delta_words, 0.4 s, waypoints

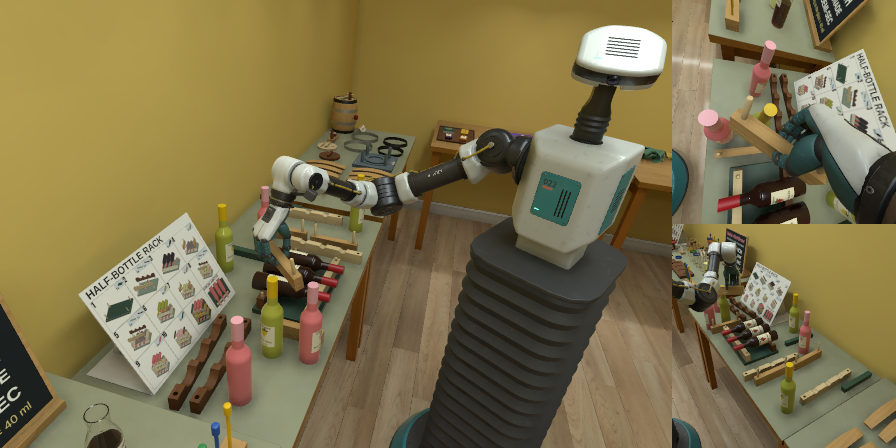R -99 636 954, 26 96 7, -72 24 -65, 18, tips 16 30 124, 21 64 125, 4 62 126, -12 60 122, -28 59 109. Base. Camera 902, 4 48 87, 100 -7 0

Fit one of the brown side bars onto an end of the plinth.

R left 1 down 79 away 55 tipnear 8 ccw 24 tipright 1 close 15t500525491i499487496m500492497r500496499l500500500 B500500500
